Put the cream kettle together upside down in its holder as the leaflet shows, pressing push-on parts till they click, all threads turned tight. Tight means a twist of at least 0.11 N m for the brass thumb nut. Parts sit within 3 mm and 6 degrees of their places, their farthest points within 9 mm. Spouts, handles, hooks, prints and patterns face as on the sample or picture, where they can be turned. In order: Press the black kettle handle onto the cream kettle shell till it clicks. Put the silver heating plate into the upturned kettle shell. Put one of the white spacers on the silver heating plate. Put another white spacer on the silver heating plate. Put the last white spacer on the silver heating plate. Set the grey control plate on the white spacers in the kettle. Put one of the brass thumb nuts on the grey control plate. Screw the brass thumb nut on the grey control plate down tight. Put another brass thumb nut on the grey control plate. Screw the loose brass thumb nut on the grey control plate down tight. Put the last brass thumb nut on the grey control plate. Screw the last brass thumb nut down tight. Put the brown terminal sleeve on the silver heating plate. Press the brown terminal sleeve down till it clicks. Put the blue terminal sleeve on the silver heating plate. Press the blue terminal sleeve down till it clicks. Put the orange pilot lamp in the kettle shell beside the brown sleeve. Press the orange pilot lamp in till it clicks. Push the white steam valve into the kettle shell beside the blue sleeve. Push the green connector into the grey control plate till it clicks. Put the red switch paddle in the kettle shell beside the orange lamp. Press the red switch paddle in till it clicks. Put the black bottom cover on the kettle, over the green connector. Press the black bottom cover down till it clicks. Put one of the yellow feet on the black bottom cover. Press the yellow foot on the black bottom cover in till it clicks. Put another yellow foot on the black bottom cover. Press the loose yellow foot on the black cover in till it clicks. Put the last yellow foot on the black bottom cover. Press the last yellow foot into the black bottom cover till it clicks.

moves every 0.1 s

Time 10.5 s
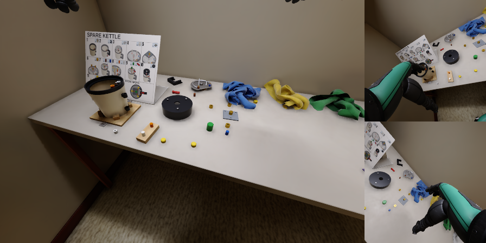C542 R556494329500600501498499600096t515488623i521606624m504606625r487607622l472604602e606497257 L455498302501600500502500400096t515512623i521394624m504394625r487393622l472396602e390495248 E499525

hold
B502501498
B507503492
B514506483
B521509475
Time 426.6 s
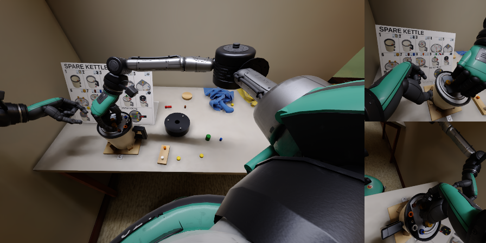C550 R435599326500600500424500435012t510527625i524563625m506545576r490541567l479540560e533542332 L402596332571570505506501400022t515479624i515428625m506457574r490460566l479461560e390563225 E468548

Rt491508500i508493500
Rt497511499i501492499
Rt503514498i495490498
Rt506516497i494489497
Rt506511498i496494498
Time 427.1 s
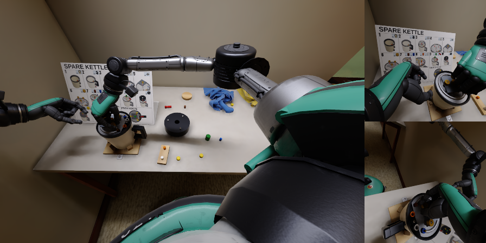C550 R435599326500600501423501436000t511535626i525552624m506545576r490541567l479540560e533541332 L402596332571570505506501400022t515479624i515428625m506457574r490460566l479461560e390563225 E468548

hold
Rt503507497i497497498
Rt504507497i497497498
Rt504508497i496497498
Rt504507497i496497498
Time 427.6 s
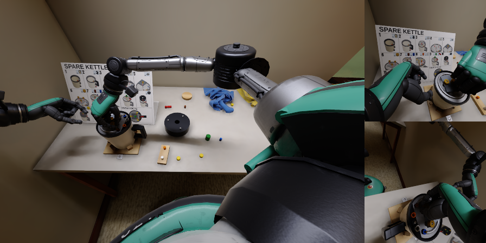C550 R435599326500600500424500435000t515537624i521553624m506545576r490541567l479540560e533542332 L402596332571570505506501400022t515479624i515428625m506457574r490460566l479461560e390563225 E468548

Rt504507497i496496498
Rt504507497
Ri499497499
Rt499491501i498510502
Rt499488501i498513502
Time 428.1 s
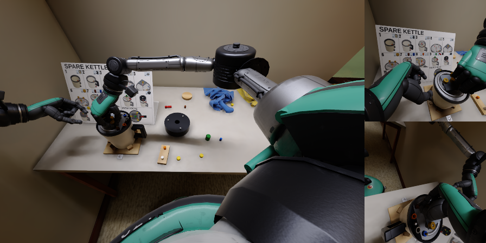C550 R435599326500600500424500435000t518536623i516556624m506545576r490541567l479540560e533542332 L402596332571570505506501400022t515479624i515428625m506457574r490460566l479461560e390563225 E468548

hold
Rt495494501i503505501
R500499500t490500500i509500500
Rt486504500i512496500
Rt488506500i510494500
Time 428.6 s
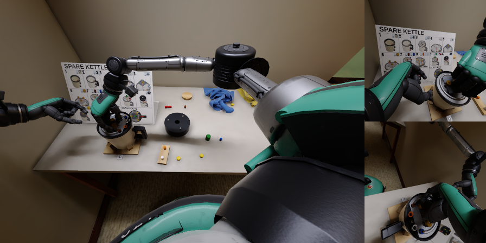C550 R434598326500600501424500435009t505530624i526561625m506545576r490541567l479540560e533542332 L402596332571570505506501400022t515479624i515428625m506457574r490460566l479461560e390563225 E468548

Rt496508500i504493500
Rt504510499i498491498
Rt509512499i494489497
Rt510507499
hold
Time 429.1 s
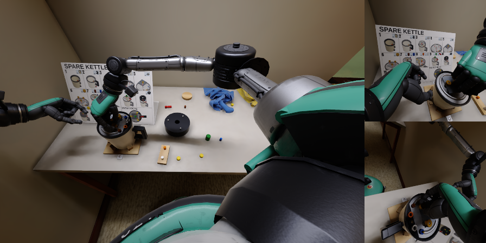C550 R434598326500600501424500435000t505537624i526556625m506545576r490541567l479540560e533541332 L402596332571570505506501400022t515479624i515428625m506457574r490460566l479461560e390563225 E468548

Rt509505499i496493497
Ri495492497
Rt509507498
Ri495492496
Rt509508497
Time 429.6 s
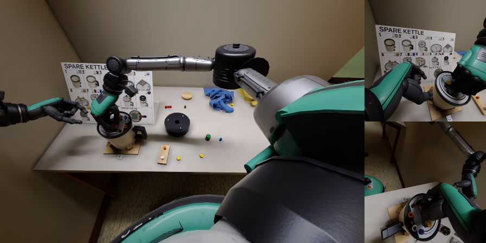C550 R434598326500600501424500435003t509534625i521558626m506545576r490541567l479540560e533541332 L402596332571570505506501400022t515479624i515428625m506457574r490460566l479461560e390563225 E468548

Rt509509497i496491496
hold
Rt503498500i498501500
Rt501496500i500504500
Rt501495500i501505500
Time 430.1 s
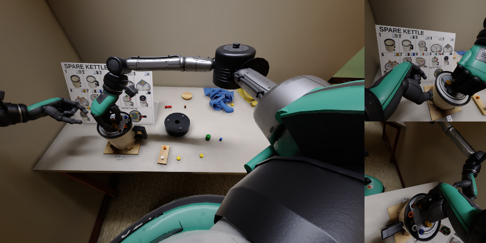C550 R434599326500600501424500435008t513530624i518562625m506545576r490541567l479540560e533542332 L402596332571570505506501400022t515479624i515428625m506457574r490460566l479461560e390563225 E468548

Rt498497500i502503500
Rt494500500i506500500
Rt490503500i509497500
Rt490506500i509495500
Rt495507500i505494500
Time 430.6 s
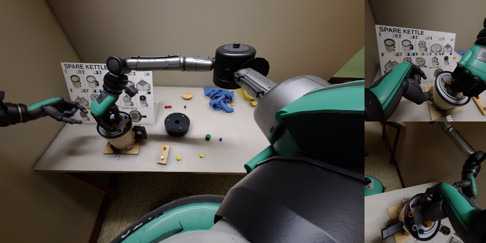C550 R434598326500600501424500435006t502532625i528560625m506545576r490541567l479540560e533541332 L402596332571570505506501400022t515479624i515428625m506457574r490460566l479461560e390563225 E468548

Rt502509499i499492499
Rt508511498i495489497
Rt509511498i494489496
Rt509505500i496493498
hold
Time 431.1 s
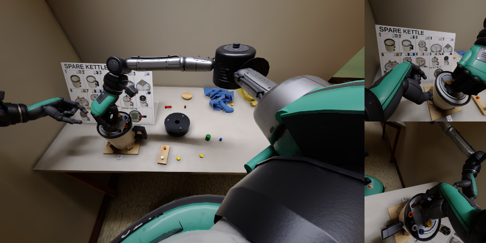C550 R434598326500600501424500435000t505537624i526555625m506545576r490541567l479540560e533541332 L402596332571570505506501400022t515479624i515428625m506457574r490460566l479461560e390563225 E468548

hold
Rt509506499i497493497
Ri496493497
hold
hold
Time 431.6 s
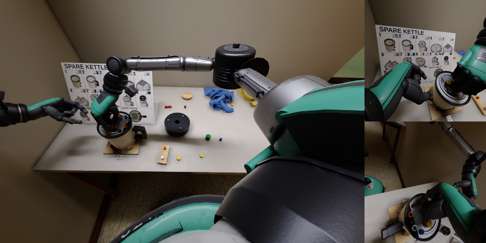C550 R434598326500600500424500435000t505536624i524556626m506545576r490541567l479540560e533541332 L402596332571570505506501400022t515479624i515428625m506457574r490460566l479461560e390563225 E468548

hold
hold
Rt500497500i501502500
Rt498495500i503504500
hold
Rt498498500i503501500
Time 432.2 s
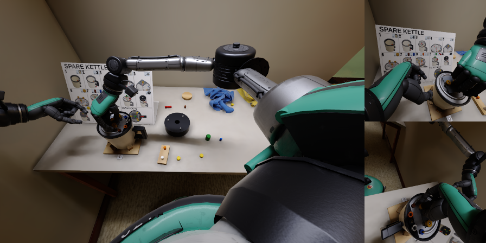C550 R434598326500600501424500435005t504533624i526560626m506545576r490541567l479540560e533542332 L402596332571570505506501400022t515479624i515428625m506457574r490460566l479461560e390563225 E468548

Rt498500500i503499500
R500499500t497501500
Rt498502500i501497499
Rt502505500i498495499
Rt507509500i496491498
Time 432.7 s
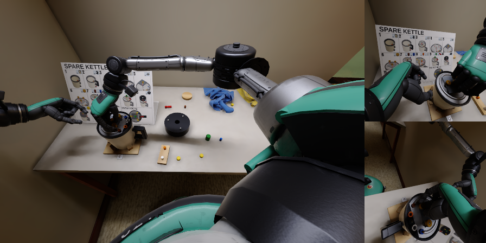C550 R434598326500600501424500435000t503535624i528556625m506545576r490541567l479540560e533541332 L402596332571570505506501400022t515479624i515428625m506457574r490460566l479461560e390563225 E468548

Rt509511499i494489497
Rt509506500i495493498
Rt508505499
hold
hold
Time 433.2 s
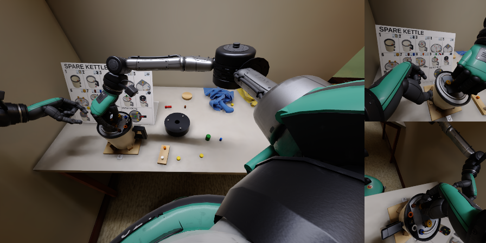C550 R434598326500600500424500435000t505537625i525555626m506545576r490541567l479540560e533541332 L402596332571570505506501400022t515479624i515428625m506457574r490460566l479461560e390563225 E468548

Rt508506499i498493497
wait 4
Rt505508498i497492497
Rt501503499i500497498
Rt497497500i503503500
Rt497496500i504504500
Rt500494500i499506500
